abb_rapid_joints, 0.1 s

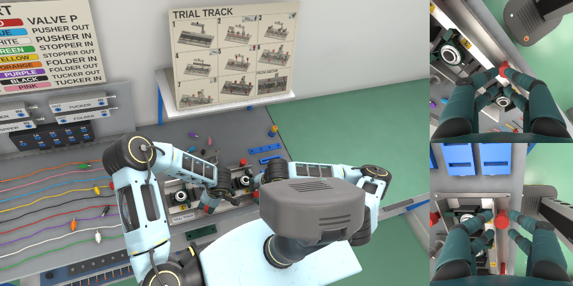R joints 40 62 -71 137 -127 87 72, 312 -188 74, 7 0 -100, -100 0 -7, 25, tips 18 -21 131, 19 20 131, -19 20 131, -19 -20 131. L joints 109 8 -126 119 -94 53 -112, 319 11 94, 7 0 -100, -76 65 -5, 7, tips 18 12 131, 19 -12 131, -19 -13 131, -19 12 131. Torso joints 791. Base. Camera -2 256 1107, 46 -29 -84, -30 -94 15
T_ROB_R: MoveAbsJ [40.0,62.1,-70.6,136.9,-127.5,87.2,71.5], vmax, fine, tool0;
T_ROB_R: g_MoveTo 25.0;
T_ROB_R: Set_thumb [18.4,-20.8,131.3];
T_ROB_R: Set_index [18.6,20.4,131.3];
T_ROB_R: Set_middle [-18.6,20.2,131.0];
T_ROB_R: Set_ring [-18.6,-20.3,131.1];
T_ROB_L: MoveAbsJ [108.6,8.0,-126.4,119.5,-94.1,53.4,-112.3], vmax, fine, tool0;
T_ROB_L: g_MoveTo 7.2;
T_ROB_L: Set_thumb [18.5,11.9,130.9];
T_ROB_L: Set_index [18.6,-11.5,131.4];
T_ROB_L: Set_middle [-18.6,-12.7,130.8];
T_ROB_L: Set_ring [-18.6,11.7,131.2];
Set_torso [790.8];
Set_base [0.0,0.0,0.0];

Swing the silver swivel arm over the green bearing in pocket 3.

T_ROB_R: MoveAbsJ [45.1,61.5,-68.6,132.4,-116.5,89.3,52.7], vmax, fine, tool0;
T_ROB_R: g_MoveTo 39.8;
T_ROB_R: Set_thumb [18.4,-27.8,131.2];
T_ROB_R: Set_index [18.6,28.4,131.1];
T_ROB_R: Set_middle [-18.6,28.1,130.9];
T_ROB_R: Set_ring [-18.6,-28.3,131.0];
T_ROB_L: MoveAbsJ [110.1,9.2,-124.5,114.8,-89.5,55.1,-94.5], vmax, fine, tool0;
T_ROB_L: g_MoveTo 0.0;
T_ROB_L: Set_thumb [18.5,6.9,130.9];
T_ROB_L: Set_index [18.6,-5.5,131.4];
T_ROB_L: Set_middle [-18.6,-8.7,130.8];
T_ROB_L: Set_ring [-18.6,6.7,131.2];
Set_base [0.0,0.1,0.0];
